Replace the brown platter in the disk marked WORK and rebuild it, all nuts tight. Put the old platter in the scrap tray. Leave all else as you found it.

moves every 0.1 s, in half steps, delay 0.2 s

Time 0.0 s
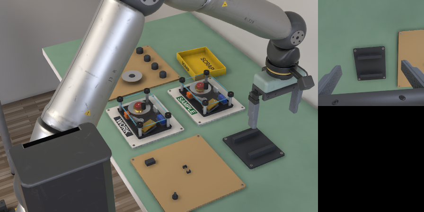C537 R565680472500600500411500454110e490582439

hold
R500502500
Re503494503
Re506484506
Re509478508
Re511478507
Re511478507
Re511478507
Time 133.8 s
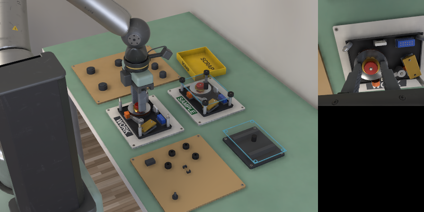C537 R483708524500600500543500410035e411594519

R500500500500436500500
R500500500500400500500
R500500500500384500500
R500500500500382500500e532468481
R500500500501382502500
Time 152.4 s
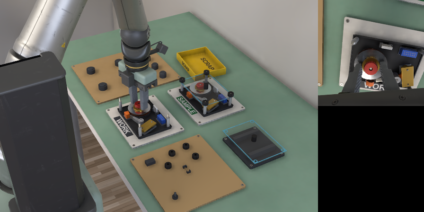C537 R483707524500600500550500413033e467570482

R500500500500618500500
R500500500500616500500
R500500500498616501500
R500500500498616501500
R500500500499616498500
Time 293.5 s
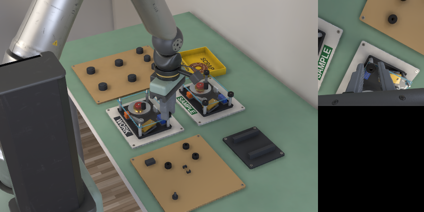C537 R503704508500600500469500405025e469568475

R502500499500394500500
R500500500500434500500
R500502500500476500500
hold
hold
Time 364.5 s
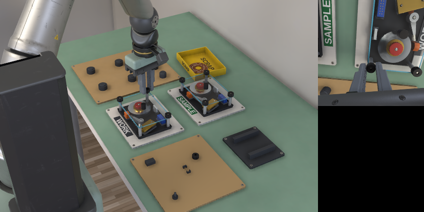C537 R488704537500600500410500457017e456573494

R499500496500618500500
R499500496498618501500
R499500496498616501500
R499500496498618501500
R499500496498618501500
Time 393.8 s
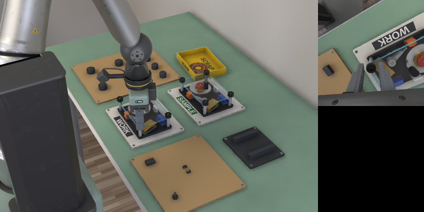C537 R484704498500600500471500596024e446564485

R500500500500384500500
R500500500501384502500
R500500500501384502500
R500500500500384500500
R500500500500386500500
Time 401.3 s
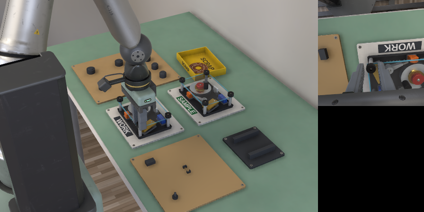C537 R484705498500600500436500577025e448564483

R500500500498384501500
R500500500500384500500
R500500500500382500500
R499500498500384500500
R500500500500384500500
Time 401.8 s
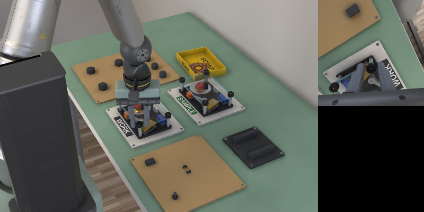C537 R484704498500600500403500476025e455563476

R500500500501384502500
R500500500500384500500e519500481
R500500500500384500500
R500500500500382500500
R502500499500382500500
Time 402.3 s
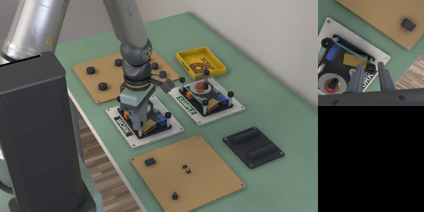C537 R484704498500600500479500402025e461563470

R500500500500392500500
R500500500500434500500
R500500500500478500500
hold
hold
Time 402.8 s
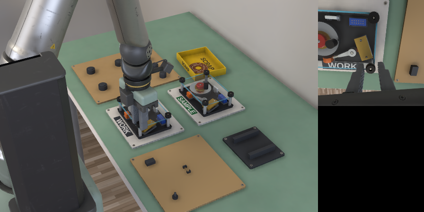C537 R484704498500600500560500420025e465563466

R500500500500510500487
R500500500500526500500
R500500500500564500500
R500500500500600500500
R500500500500614500500
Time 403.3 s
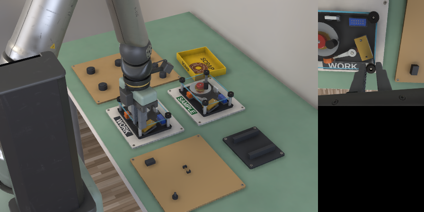C537 R484704498500600500548500412017e464563467

R500500500500616500500
R500500500500618500500e471500527
R500500500500618500500
R500500500500618500500
R500500500498618501500
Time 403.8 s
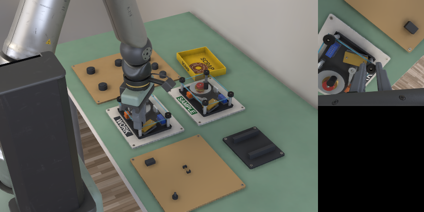C537 R484704498500600500444500417017e458563474

R500500500498616501500
R500500500500616500500
R500500500500618500500
R500500500500616500500
R500500500499616498500
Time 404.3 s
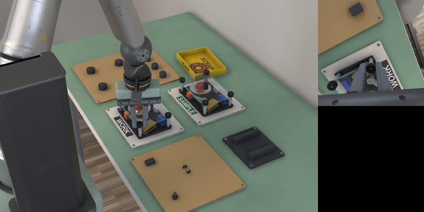C537 R484705498500600500401500515017e451563480

R500500500498618501500
R500500500500618500500
R500500500500618500500
R500500500500616500500
R500500500500616500500e464514537
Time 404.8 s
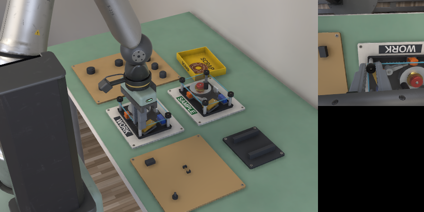C537 R484705498500600500470500595017e444565487

R500500500498618501500
R500500500497618499500
R500500500499616498500
R500500500500616500500
R500500500500618500500
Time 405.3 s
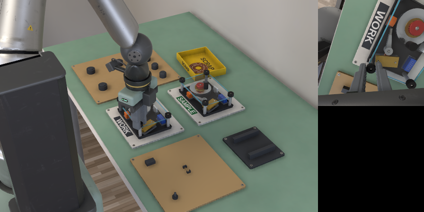C537 R484705498500600500573500568017e435570497

R500500500500618500500
R500500500499618498500
R500500500497616499500
R500500500498618501500
R500500500500618500500
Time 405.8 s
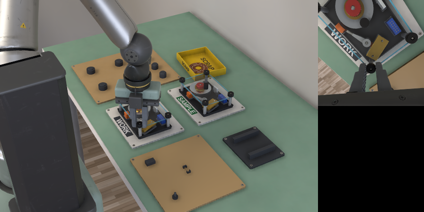C537 R484705498500600500593500464017e425578507

R500500500499618498500
R500500500499610498500
R500500500500568500500
R500500500500524500500
hold
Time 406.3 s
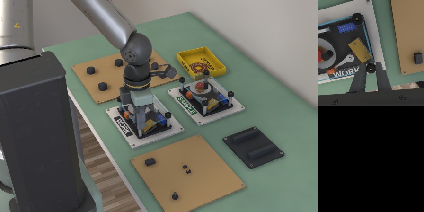C537 R484705498500600500516500401017e419585514

hold
R500500500500490500510
R500500500500474500508
R500500500500440500500
R500500500500406500500e519476481
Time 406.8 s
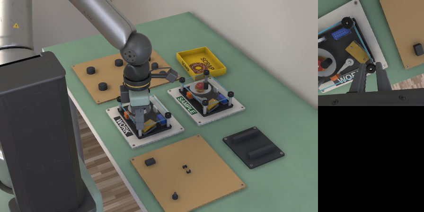C537 R484705498500600500517500401027e419585513

R499500498500392500500
R500500500500390500500
R500500500500388500500
R500500500500388500500
R500500500501390502500
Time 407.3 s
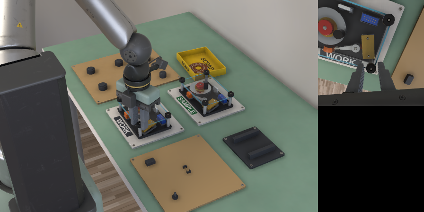C537 R484705498500600500588500453025e426577506

R500498500501390502500
R500498500500388500500
R500500500500388500500
R500500500500390500500
R500500500500390500500
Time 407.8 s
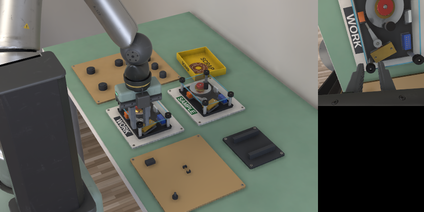C537 R484705498500600500584500554025e435570497

R499500498500390500500
R500500500500390500500
R500500500501390502500
R500500500500388500500
R502500499500388500500
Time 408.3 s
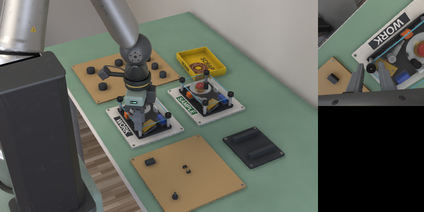C537 R484705498500600500494500600025e444565488

R500500500500390500500
R500500500500392500500
R498500501500390500500
R500500500498390501500
R502500499500390500500e517498482
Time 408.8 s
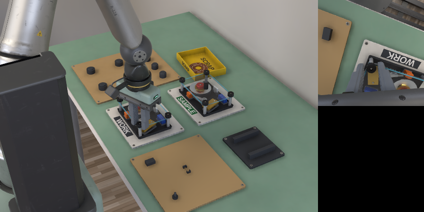C537 R484705498500600500410500544025e451563481

R500500500501390502500
R499500498500390500500
R500500500500390500500
R500500500500390500500
R500500500500390500500
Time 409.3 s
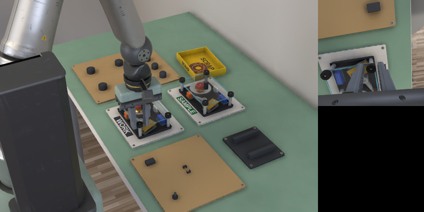C537 R484705498500600500418500443025e456563475

R500500500500390500500
R500500500500390500500
R500500500500398500500
R500500500501436502500
hold
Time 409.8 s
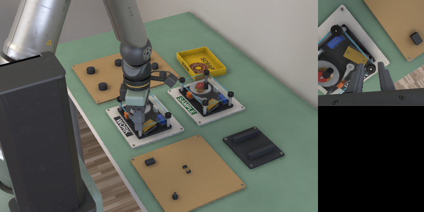C537 R484705498500600500508500400025e462563469

R500500500500498500500
hold
hold
R500500500500510500485
R500500500500526500500
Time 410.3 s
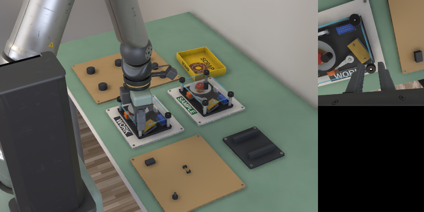C537 R484705498500600500527500404025e463563469

R500500500500562500500
R500500500500598500500
R500500500500614500500
R500500500500616500493
R500500500500616500500
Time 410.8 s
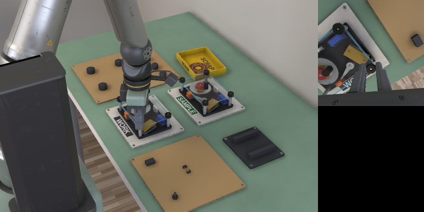C537 R484705498500600500471500404016e460563472

R500500500500616500500
R500500500499616498500e470502531
R500500500499616498500
R500500500500616500500
R500500500500616500500
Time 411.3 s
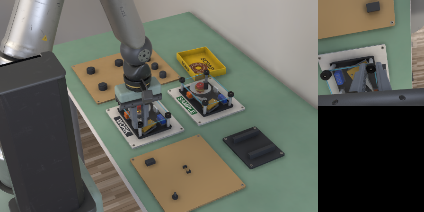C537 R484705498500600500401500484016e453563479

R500500500500616500500
R500500500500614500500
R500500500500614500500
R500500500500616500500
R500500500500616500500
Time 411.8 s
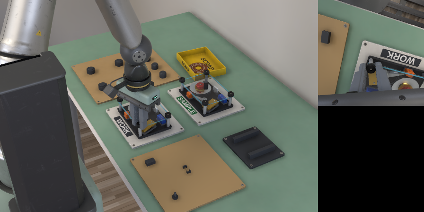C537 R484705498500600500441500581016e446565486

R500500500498614501500
R500500500498616501500
R500500500499616498500e462520538
R500500500499616498500
R500500500500616500500
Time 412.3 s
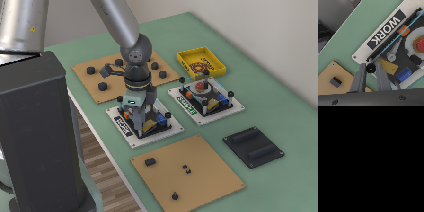C537 R484705498500600500547500588016e438568495

R500500500500616500500
R500500500500616500500
R500500500498616501500
R500500500498616501500
R500500500499616498500
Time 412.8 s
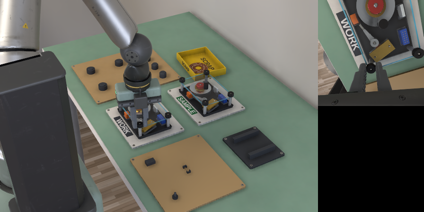C537 R484705498500600501600500498016e428575504

R499500498499618498500
R499500498500618500500
R500500500500612500500e470538531
R500500500500584500500
R500500500498552501500
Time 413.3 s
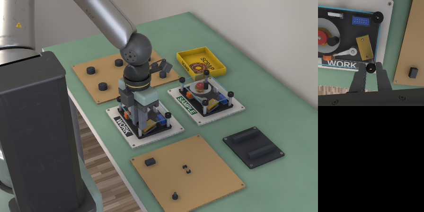C537 R484705498500600500545500411018e420584513

R500502500498526501500
hold
hold
R500502500500500500510
hold
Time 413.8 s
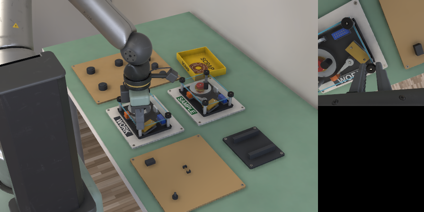C537 R484705498500600500512500401016e418586515

hold
hold
R500496500
R500480500
R500464500500494500500
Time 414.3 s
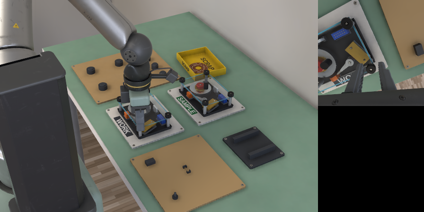C537 R484705498500600500512500401027e418586515

R499450498500466500500
R500438500500434500533
R500420500500408500500
R500410500500394500500
R500416500500402500500
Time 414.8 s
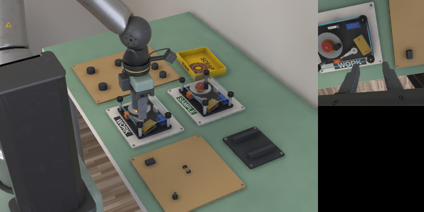C537 R484689498500600500554500416059e413574501

R500434500500420500500
R500464500498452501500
hold
R501500502
hold
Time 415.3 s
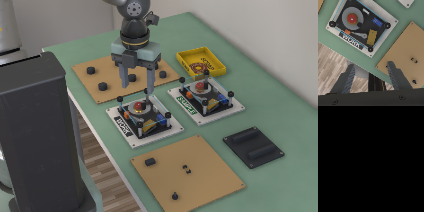C537 R484675498500600500592500461060e412563485

hold
R500500500
hold
hold
hold
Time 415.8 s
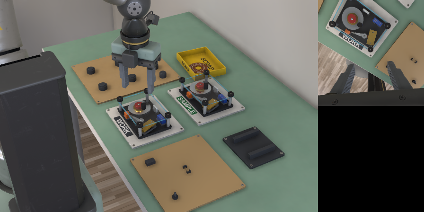C537 R484675498500600500592500460060e412563485

hold
hold
hold
hold
hold
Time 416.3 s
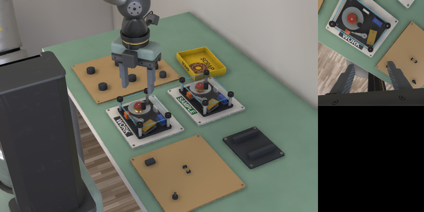C537 R484675498500600500592500460060e412563485

done
